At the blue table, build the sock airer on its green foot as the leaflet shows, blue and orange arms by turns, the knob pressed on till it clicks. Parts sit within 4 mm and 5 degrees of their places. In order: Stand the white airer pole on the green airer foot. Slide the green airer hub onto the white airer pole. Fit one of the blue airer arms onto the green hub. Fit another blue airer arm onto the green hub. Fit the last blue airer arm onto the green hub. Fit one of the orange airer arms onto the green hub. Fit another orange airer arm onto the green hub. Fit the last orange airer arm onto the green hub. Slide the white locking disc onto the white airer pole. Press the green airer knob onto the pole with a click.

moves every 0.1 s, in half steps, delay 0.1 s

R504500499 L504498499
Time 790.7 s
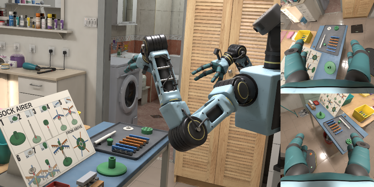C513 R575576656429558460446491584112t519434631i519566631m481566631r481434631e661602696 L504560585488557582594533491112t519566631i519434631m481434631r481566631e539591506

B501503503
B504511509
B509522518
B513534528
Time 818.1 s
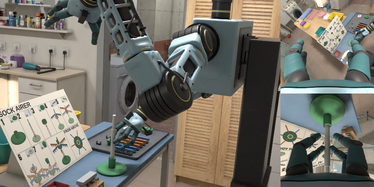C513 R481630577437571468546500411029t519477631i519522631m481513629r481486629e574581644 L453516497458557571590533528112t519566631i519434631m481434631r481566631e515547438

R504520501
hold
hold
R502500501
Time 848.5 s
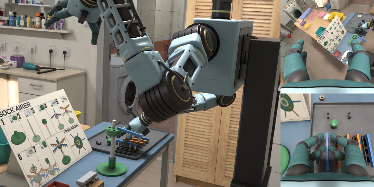C513 R486637625435572526537500593014t519484631i519515631m481509629r481491629e593585637 L453516497458556571590533528112t519566631i519434631m481434631r481566631e515547438

R489380457500388500500e480394648
R490374450500372500500
R488374448498364499500
R486372449497362500500
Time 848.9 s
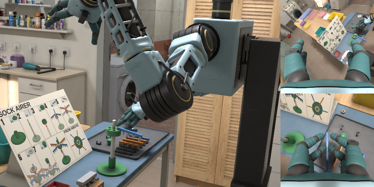C513 R483620617432572488481499598014t519485631i519515631m481509629r481491629e588569658 L453516497458556571590533528112t519566631i519434631m481434631r481566631e515547438

R481376445497362500500
R476382435496360502500
R471404416495358503500
R469430401493358502500
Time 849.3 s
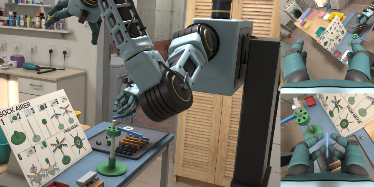C513 R481603608458574447421499562014t519485631i519515631m481509629r481491629e572558665 L453516497458557571590533528112t519566631i519434631m481434631r481566631e515547438

R470462396493372502500
R473488404496394502500
R484506432497428500500
R494516461
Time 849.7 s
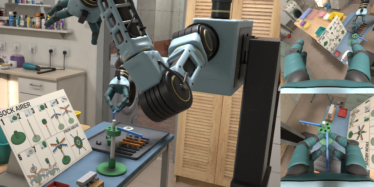C513 R476597592499572430400500501014t519485631i519515631m481509629r481491629e548559653 L453516497458557571590533528112t519566631i519434631m481434631r481566631e515547438

R502514486
hold
hold
hold
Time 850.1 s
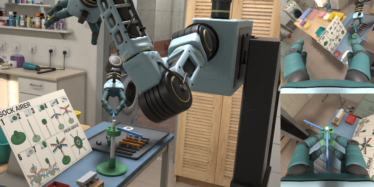C513 R476599589508571430401500489014t519485631i519515631m481509629r481491629e545559650 L453516497458556571590533528112t519566631i519434631m481434631r481566631e515547438

hold
hold
hold
hold
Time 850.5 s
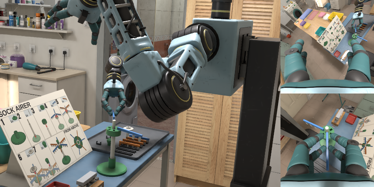C513 R476600589507572431401500489014t519485631i519515631m481509629r481491629e545559650 L453516497458557571590533528112t519566631i519434631m481434631r481566631e515547438

hold
hold
hold
R504502498
R505506497502500501500
